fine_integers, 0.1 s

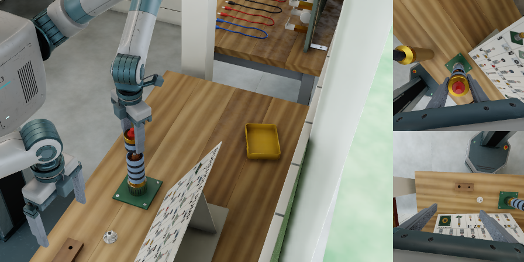R 542 -313 266, 0 0 -100, 0 100 0, 128. L 521 22 215, -1 0 -100, 92 -40 0, 52. Base. Camera 1119 -796 1221, -32 65 -69, 89 46 2
54174,-31303,26606,-4,-31392,-23,12800,52129,2228,21520,26290,17193,-102,5173,0,0,0

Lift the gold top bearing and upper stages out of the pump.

54113,-30405,25486,133,-31382,-39,8800,52115,2295,23039,26289,17192,-94,4146,14,-10,-3
